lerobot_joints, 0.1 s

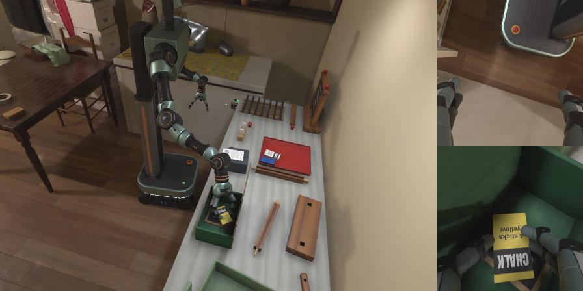R joints 21 51 51 21 -60 129, 477 -785 869, 19 -54 -82, -88 -47 10, 40, tips 0 -30 145, 12 22 145, -12 32 147. L joints -38 26 109 29 -74 17, 180 320 678, -9 -10 -99, -98 -18 11, 126, tips 0 75 145, 12 -74 147, -12 -74 147. Torso joints 742. Base. Camera 453 -1456 1831, -3 76 -65, 99 11 8
{"right_j1.pos": 20.9, "right_j2.pos": 50.8, "right_j3.pos": 50.9, "right_j4.pos": 20.8, "right_j5.pos": -59.5, "right_j6.pos": 129.1, "right_grip.pos": 32, "right_thumb_x.pos": 0.0, "right_thumb_y.pos": -30.1, "right_thumb_z.pos": 145.1, "right_index_x.pos": 11.5, "right_index_y.pos": 22.3, "right_index_z.pos": 145.3, "right_middle_x.pos": -11.5, "right_middle_y.pos": 32.4, "right_middle_z.pos": 146.8, "left_j1.pos": -38.1, "left_j2.pos": 26.1, "left_j3.pos": 109.4, "left_j4.pos": 28.6, "left_j5.pos": -73.9, "left_j6.pos": 17.3, "left_grip.pos": 100, "left_thumb_x.pos": 0.0, "left_thumb_y.pos": 75.1, "left_thumb_z.pos": 145.4, "left_index_x.pos": 11.5, "left_index_y.pos": -74.1, "left_index_z.pos": 146.5, "left_middle_x.pos": -11.5, "left_middle_y.pos": -74.1, "left_middle_z.pos": 146.5, "t1.pos": 742.1, "forward.pos": 0.0, "left.pos": 0.0, "turn_left.pos": 0.0}

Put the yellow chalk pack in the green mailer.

{"right_j1.pos": 21.3, "right_j2.pos": 50.5, "right_j3.pos": 50.3, "right_j4.pos": 20.4, "right_j5.pos": -59.1, "right_j6.pos": 129.0, "right_grip.pos": 20, "right_thumb_x.pos": 0.0, "right_thumb_y.pos": -23.4, "right_thumb_z.pos": 143.3, "right_index_x.pos": 11.5, "right_index_y.pos": 22.2, "right_index_z.pos": 145.4, "right_middle_x.pos": -11.5, "right_middle_y.pos": 20.4, "right_middle_z.pos": 144.8, "left_j1.pos": -38.1, "left_j2.pos": 26.1, "left_j3.pos": 109.3, "left_j4.pos": 28.6, "left_j5.pos": -73.9, "left_j6.pos": 17.3, "left_grip.pos": 100, "left_thumb_x.pos": 0.0, "left_thumb_y.pos": 75.2, "left_thumb_z.pos": 145.4, "left_index_x.pos": 11.5, "left_index_y.pos": -74.1, "left_index_z.pos": 146.5, "left_middle_x.pos": -11.5, "left_middle_y.pos": -74.1, "left_middle_z.pos": 146.5, "t1.pos": 742.1, "forward.pos": 0.1, "left.pos": 0.0, "turn_left.pos": 0.0}
